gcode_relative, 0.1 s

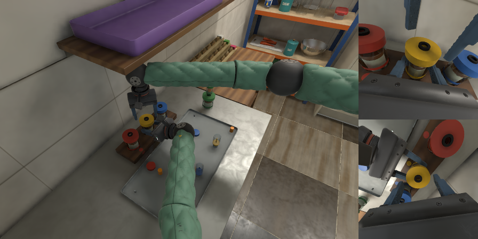R 1044 -179 132, 0 0 -100, 68 74 0, 76. L 1039 -178 59, 93 0 -37, 0 -100 0, 56. Base. Camera 599 232 725, 37 -57 -73, -84 -54 -1

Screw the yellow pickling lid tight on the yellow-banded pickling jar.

T1 G91 G1 X-0.8 Y0.6 Z-6.0
T2 G91 G1 X0.0 Y0.0 Z0.0 A0.0 B0.0 C0.0 S46.2
